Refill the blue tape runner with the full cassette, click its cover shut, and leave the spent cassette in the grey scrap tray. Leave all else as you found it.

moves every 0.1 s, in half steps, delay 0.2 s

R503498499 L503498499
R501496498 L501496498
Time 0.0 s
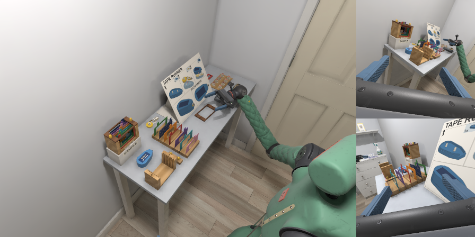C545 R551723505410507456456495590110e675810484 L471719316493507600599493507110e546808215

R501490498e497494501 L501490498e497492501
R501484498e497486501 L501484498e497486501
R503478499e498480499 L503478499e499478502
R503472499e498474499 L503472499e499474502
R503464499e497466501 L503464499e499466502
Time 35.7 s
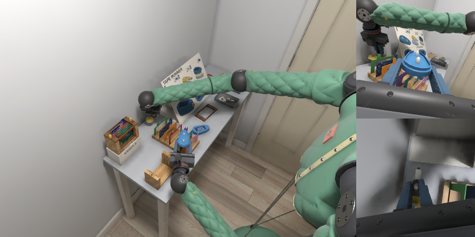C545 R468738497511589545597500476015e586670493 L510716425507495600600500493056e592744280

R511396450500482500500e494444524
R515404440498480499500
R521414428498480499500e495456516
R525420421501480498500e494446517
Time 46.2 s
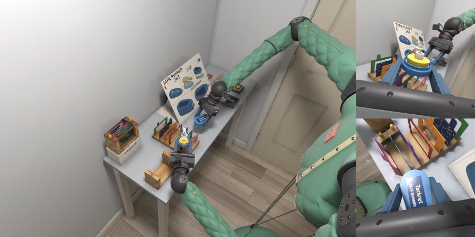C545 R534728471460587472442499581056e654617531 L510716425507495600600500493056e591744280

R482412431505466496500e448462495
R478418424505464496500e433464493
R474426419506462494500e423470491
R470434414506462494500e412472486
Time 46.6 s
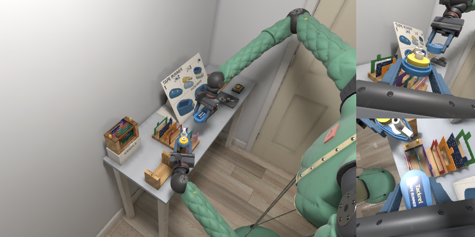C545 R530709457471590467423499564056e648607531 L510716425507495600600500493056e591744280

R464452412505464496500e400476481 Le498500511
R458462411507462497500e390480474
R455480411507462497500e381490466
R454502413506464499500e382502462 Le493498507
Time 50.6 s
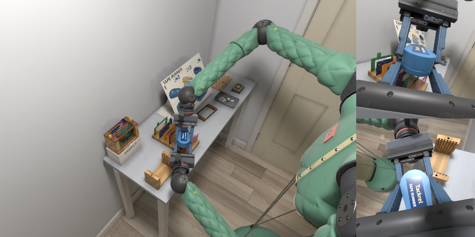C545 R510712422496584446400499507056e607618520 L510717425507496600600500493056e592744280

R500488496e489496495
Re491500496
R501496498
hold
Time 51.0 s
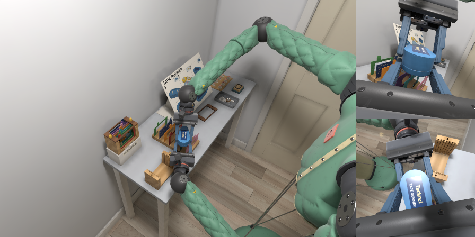C545 R510710421496585448400499507056e606615520 L510715425507494600600500493056e592744281

L501502498497500501522
L502504497
hold
hold
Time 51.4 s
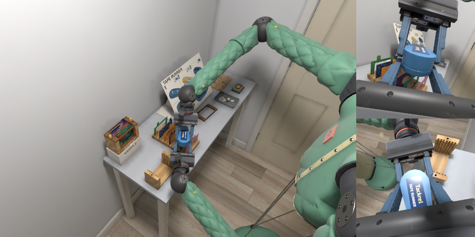C545 R510710421496585448400500507056e605615520 L510715425507494600600500493068e592745281

R502494497
R501480498
R499462497
R492448497502504501500 L502498497
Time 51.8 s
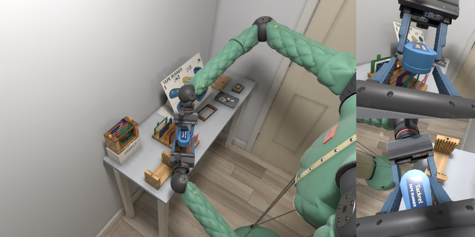C545 R510709421496585448400500507056e605614520 L510716425507495600600500493078e592745280

R481446497500512500500 L503498495497500501500
R453458498500520500500 L505498492496500500500
R427484498500524500500 L507498490494500501500
R407514497500526500500e436508470 L505500492494500501500
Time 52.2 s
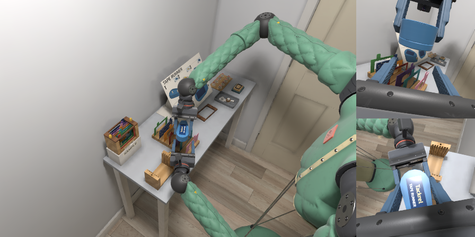C545 R507699422493585448401499512056e606610520 L511716425507496600600500493078e592745280

R405542496500526500500 L503498495
R408564495500526500500 L505496496497500501500
R418578495502524501500 L504496498
R428580494501520503500
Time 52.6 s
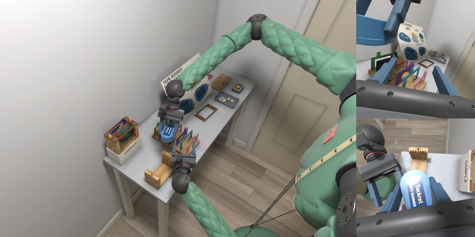C545 R487705421484585450405500531056e596610515 L512716424507499600600500493078e591744278

R433584493501518503500
R435592494502516501500e437562450
R438592493502516501500
R443592492502516501500
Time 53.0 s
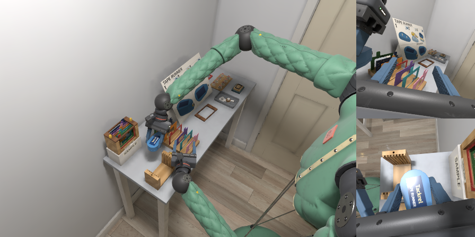C545 R472722421477585453410500544056e583620508 L512716424507500600600500493078e591744277

R455592492502514501500
R466584494501512503500
R478570498501510503500
R491556499500508500500
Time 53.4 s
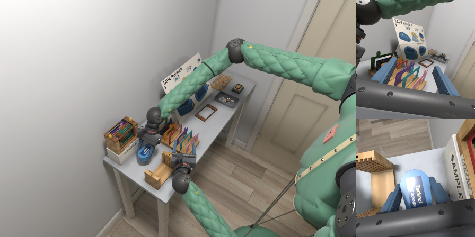C545 R460742419473585456415500552056e573632498 L512716424507500600600500493078e591744277

R499542497e485534476
R503524499e494528484
R503512499e496522488
Re497518491
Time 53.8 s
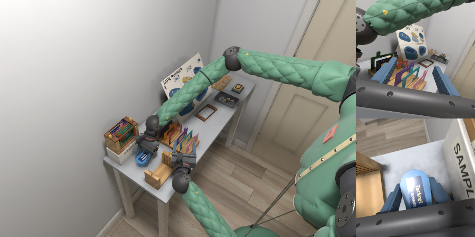C545 R458754419471585457417500556056e570640493 L512716424507500600600500493078e591744277

hold
hold
R501498498502500501511
hold
R502496497500500500500
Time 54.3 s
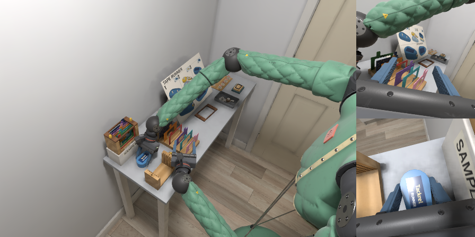C545 R458755419471585457417500556056e570641493 L512716424507500600600500493078e591744277

R502496497
R501488498
R501474498
R501454498
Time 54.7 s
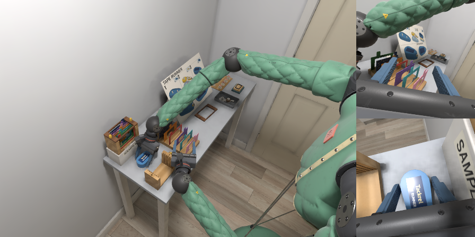C545 R458755419471585457417500556067e570641493 L512716424507500600600500493078e591744277

R504440498
R503424499
R502414497
R499412497
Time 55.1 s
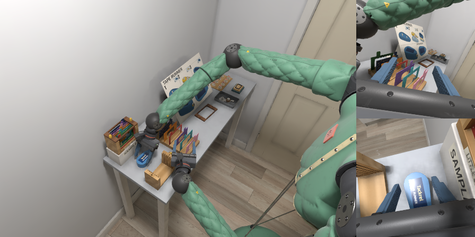C545 R458747419470585457417500556067e571636495 L512716424507500600600500493078e591744277

R501420498e502462508
R503436499e501470506
R501448498e501482503
R502466497e502498501
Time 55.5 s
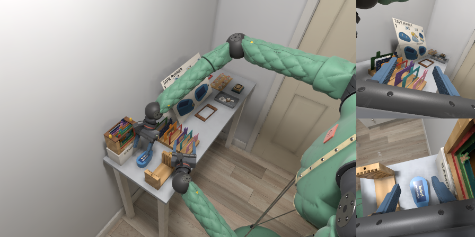C545 R458730419470585457417500556067e573625499 L512716424507500600600500493078e591743277

R501480498e497504498
Re496512495 Le495502508
hold
hold
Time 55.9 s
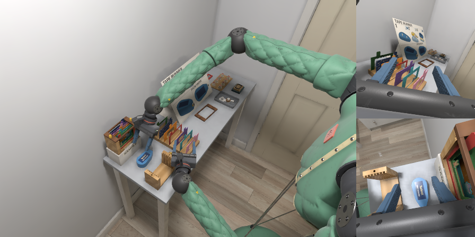C545 R458722420470585457417500556067e573620500 L512716424507500600600500493078e591744277

hold
hold
hold
hold
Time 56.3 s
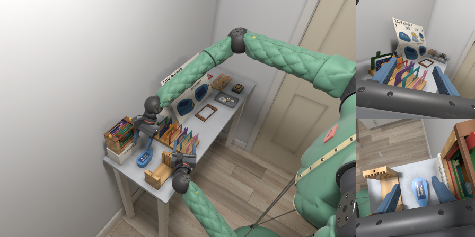C545 R458722420471585457417500556067e573620500 L512716424507500600600500493078e591744277

hold
hold
hold
hold
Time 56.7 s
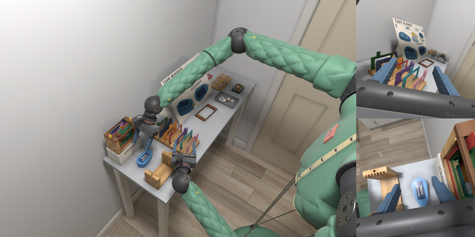C545 R458722420471585457417500556067e573620500 L512716424507500600600500493078e591744278

hold
hold
hold
hold
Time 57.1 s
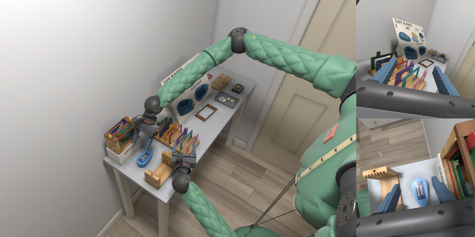C545 R458722420471585457417500556067e573620500 L512716424507500600600500493078e591744278

done
